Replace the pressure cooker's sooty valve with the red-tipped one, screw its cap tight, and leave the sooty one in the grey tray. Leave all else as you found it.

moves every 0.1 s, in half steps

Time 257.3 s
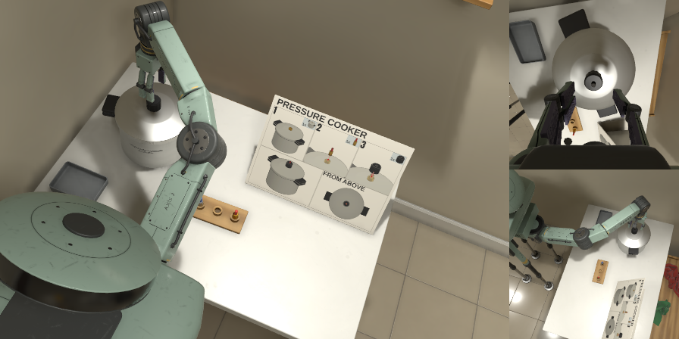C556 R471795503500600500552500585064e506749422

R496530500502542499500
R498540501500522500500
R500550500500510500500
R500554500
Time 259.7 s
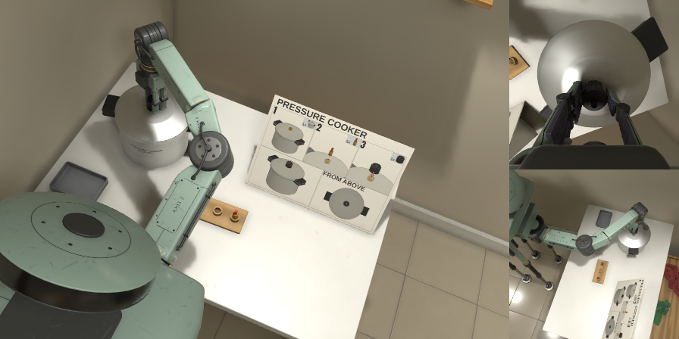C556 R470811503500600500434499575040e512760423

R500500500499384498500
R500500500499384498500
R500500500499382498500
R500500500499384498500
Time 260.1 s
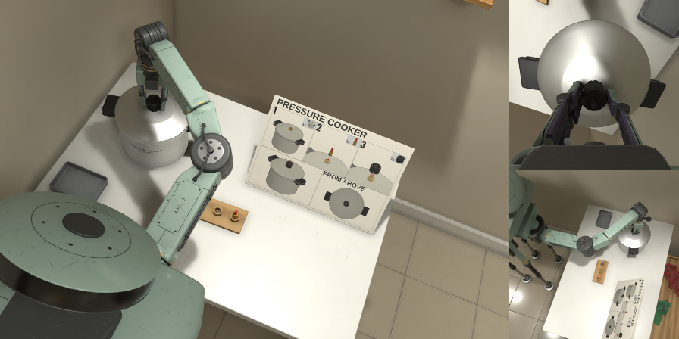C556 R470811503499600500401500484040e513763424

R500500500499384498500
R500500500499386498500
R500500500499382498500
R500500500500380500500
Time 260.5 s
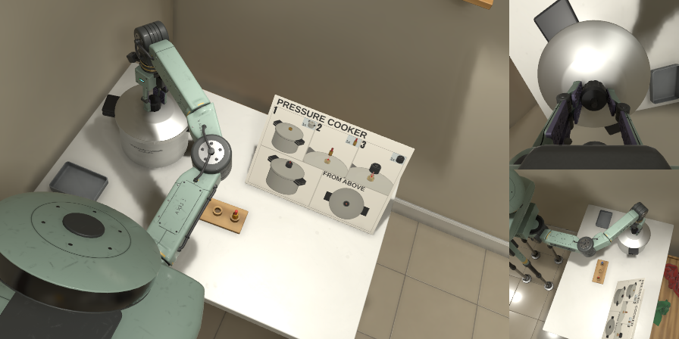C556 R470811503500600500450500413040e512765425

R500500500500384500500
R500500500500384500500
R500500500500382500500
R500498500500382500500
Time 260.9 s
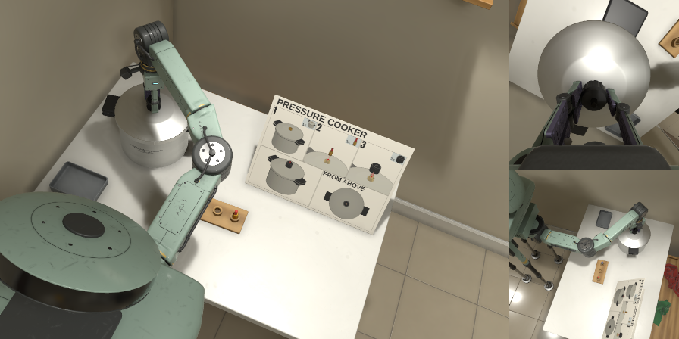C556 R470811503500600500535500406040e513767425

R501498502500384500500
R501496502500384500500
R501496502500382500500
R501494502500382500500
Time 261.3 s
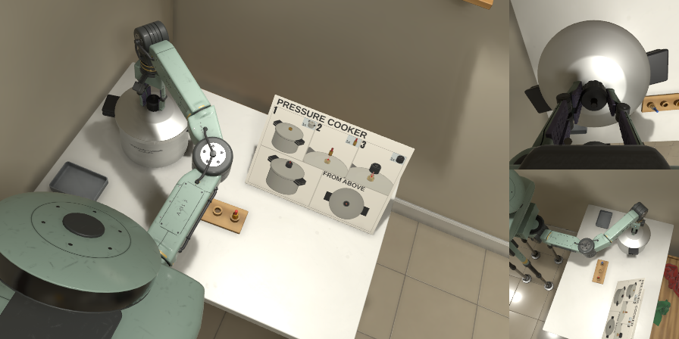C556 R470810503500600500595500468040e513769426

R501494502500382500500
R500492500500390500500
R500492500500432500500
R500492500500478500500
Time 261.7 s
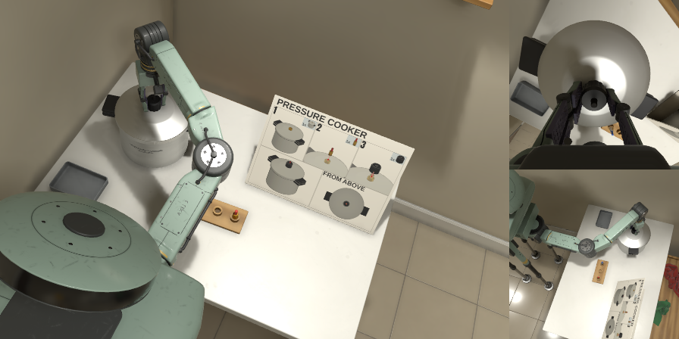C556 R470810503500600500595500530040e513770426

hold
hold
R500496500500500500512
R500498500500510500500
R500500500500550500500
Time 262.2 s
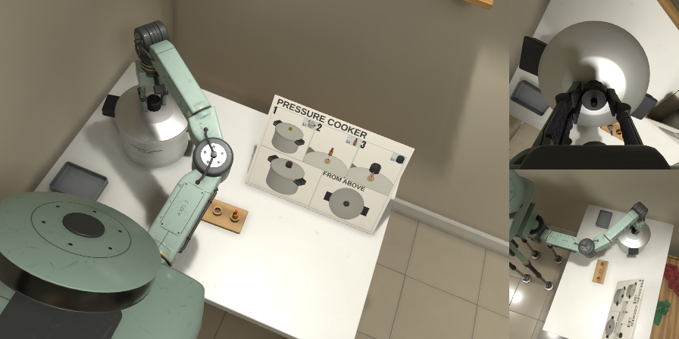C556 R470810503500600500596500529045e513769426

R500504500500594500500
R500502500500610500500
R500500500500614500500
R500500500500614500500e498500501
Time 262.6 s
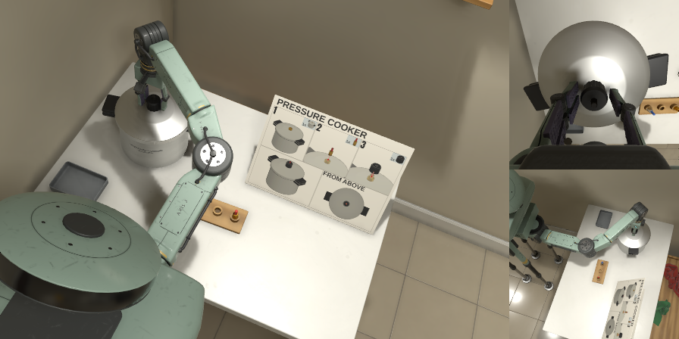C556 R470810503500600500588500453053e513768425

R500500500500616500500
R500500500500614500500
R500500500500612500500
R500500500500614500500
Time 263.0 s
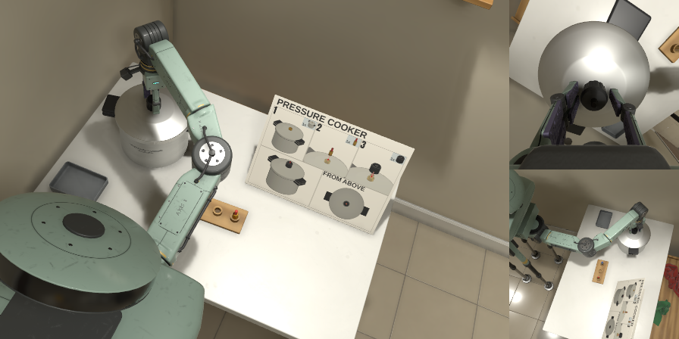C556 R470810503500600500520500402053e512767425

R500500500500616500500
R500500500502614499500
R500500500502612499500
R500500500501616502500
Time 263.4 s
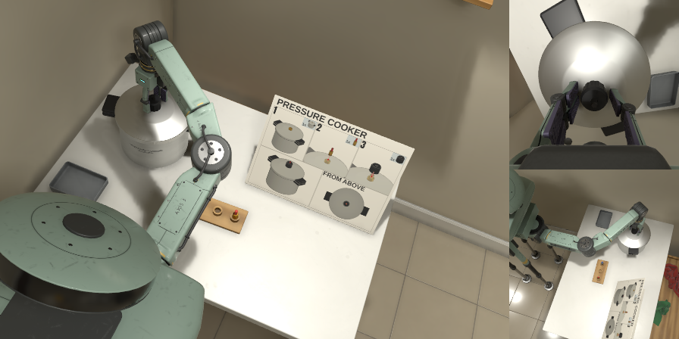C556 R470810503501600500438500421053e512765425

R500500500501618502500
R500500500500614500500
R500498500500616500500
R500500500500614500500
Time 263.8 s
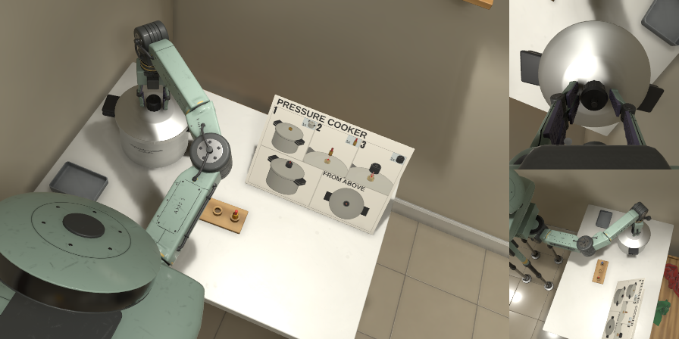C556 R470810503500600500400500498053e512763424

R500500500500614500500
R500500500500614500500
R500500500500618500500
R500500500502616499500
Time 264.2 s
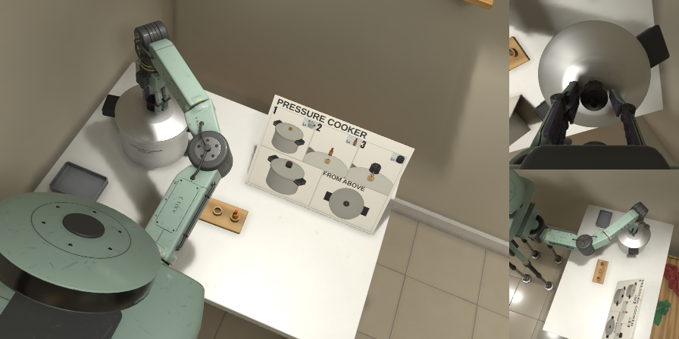C556 R470810503500600500435500576053e512760423

R500500500500616500500
R500500500500614500500
R500500500500612500500
R500498500500616500500e498490497
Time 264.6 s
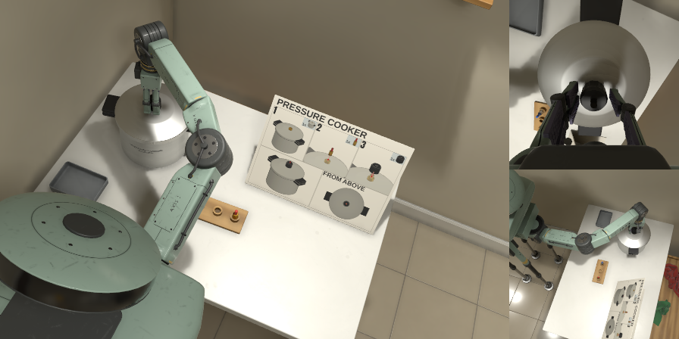C556 R470810503500600500517500598053e511756423

R500500500500606500460
R500500500500566500460
R500500500500524500460
R500500500500506500460
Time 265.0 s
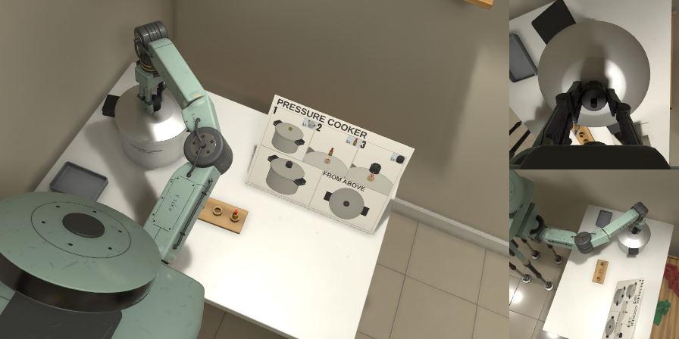C556 R470810503500600500564500577041e510755422

R500500500500500500490
R500500500500498500490
R500500500500500500490
hold
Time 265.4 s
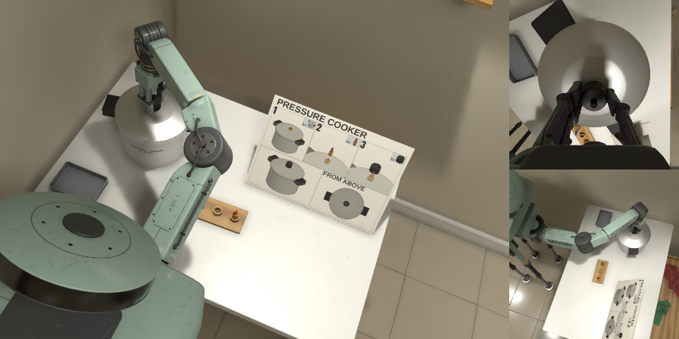C556 R470810503500600500564500577040e510755422

hold
hold
R500500500500450500500
R500500500500402500500
R500500500500386500500
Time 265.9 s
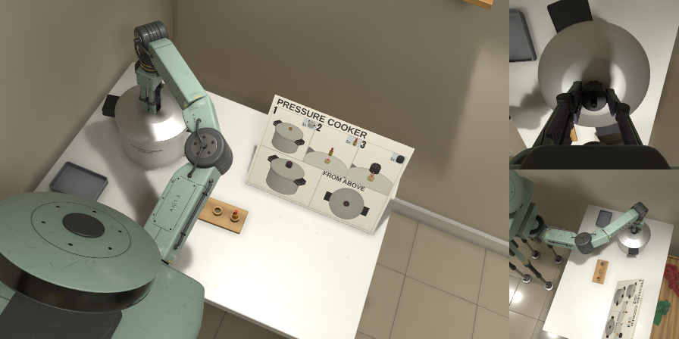C556 R470810503500600500533500594040e511757423

R500500500500384500500
R500500500500384500500
R500500500500384500500
R500500500500384500500
